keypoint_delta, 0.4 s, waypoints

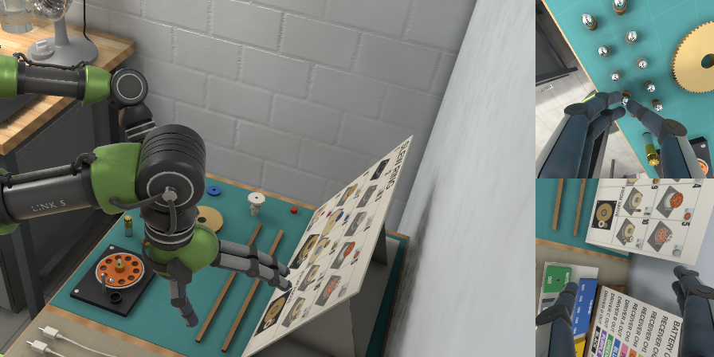R 23 620 512, 62 78 5, 78 -62 5, 126, tips 0 -75 146, 12 74 147, -12 74 147. L -163 825 932, 0 100 0, 66 1 -75, 2, tips 0 11 146, 12 -12 148, -12 -5 146. Camera 854, 7 62 78, 99 -11 0

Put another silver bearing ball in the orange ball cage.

R500500500i500500500m500500500 L500452446488501509499500506t500497499i500504498m500500500
